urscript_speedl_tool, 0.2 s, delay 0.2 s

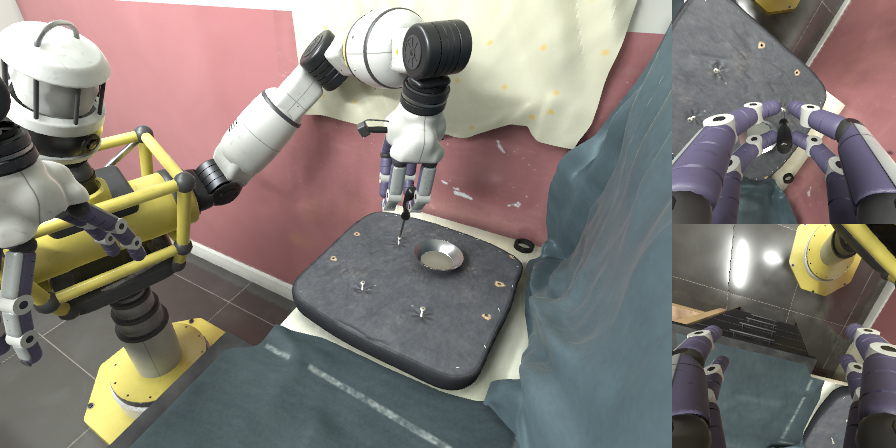R -446 454 445, 0 100 0, 24 0 97, 202, tips 29 -117 235, 29 116 235, -29 116 235, -29 -116 235. L 144 440 735, -6 97 24, -2 -24 97, 11, tips 29 19 235, 29 -18 235, -29 -22 235, -29 24 235. Camera 672, 0 58 82, 100 0 0

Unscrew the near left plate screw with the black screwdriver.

speedl(in_tool([-0.001, 0.000, 0.000, 0.00, 0.00, 0.00]), a=5) # right
rq_move(0) # right
set_thumb([0.000, 0.000, 0.000]) # right
set_index([0.000, 0.000, 0.000]) # right
set_middle([0.000, 0.000, 0.000]) # right
set_ring([0.000, 0.000, 0.000]) # right
speedl(in_tool([-0.001, -0.001, 0.000, 0.00, 0.00, 0.00]), a=5) # left
rq_move(240) # left
set_thumb([0.000, 0.000, 0.000]) # left
set_index([0.000, 0.000, 0.000]) # left
set_middle([0.000, 0.000, 0.000]) # left
set_ring([0.000, 0.000, 0.000]) # left
